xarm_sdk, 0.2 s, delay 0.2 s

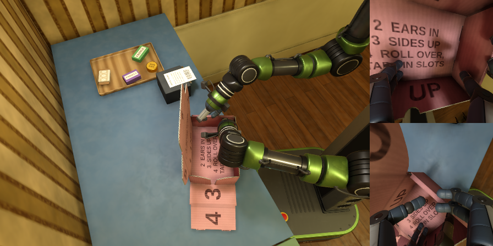R 524 -132 74, 25 -3 -97, -77 -62 -18, 17, tips 0 -19 129, 12 18 130, -12 13 123. L 473 -52 39, -3 -29 -96, -11 -95 29, 114, tips 0 67 146, 12 -64 148, -12 -65 148. Base. Camera 623 396 921, -1 -52 -86, -100 8 -3
right.set_servo_cartesian([523.6, -131.6, 74.4, -169.3, -10.0, -53.1])
right.set_gripper_position(115)
right.move_thumb(0.0, -18.8, 128.9)
right.move_index(11.5, 17.7, 130.4)
right.move_middle(-11.5, 13.2, 123.3)
left.set_servo_cartesian([473.3, -52.1, 38.8, 163.1, -0.4, -6.4])
left.set_gripper_position(770)
left.move_thumb(0.0, 66.6, 146.2)
left.move_index(11.5, -64.2, 148.2)
left.move_middle(-11.5, -65.1, 147.6)
base.move(0.0, 0.0, 0.0)

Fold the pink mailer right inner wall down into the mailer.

right.set_servo_cartesian([525.7, -131.5, 61.3, -169.2, -10.2, -53.1])
right.set_gripper_position(161)
right.move_thumb(0.0, -18.3, 128.9)
right.move_index(11.5, 17.3, 130.7)
right.move_middle(-11.5, 26.1, 138.7)
left.set_servo_cartesian([466.8, -52.7, 20.0, 160.7, 1.3, -7.4])
left.set_gripper_position(850)
left.move_thumb(0.0, 83.7, 139.2)
left.move_index(11.5, -93.1, 135.2)
left.move_middle(-11.5, -71.4, 145.6)
base.move(0.0, 0.1, 0.0)
